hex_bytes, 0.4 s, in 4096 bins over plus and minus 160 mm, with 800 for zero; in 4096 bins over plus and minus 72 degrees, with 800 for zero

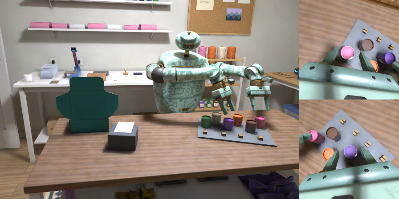R 418 414 1113, 38 85 -37, -71 1 -71, 66. L 600 415 1149, 6 84 -54, -99 0 -12, 66. Base. Camera 528, 1 31 95, 100 -2 0

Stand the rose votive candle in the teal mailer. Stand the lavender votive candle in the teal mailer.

7697FC97F80C7F67F76DC7607FA9637FA80180B6E3800800800
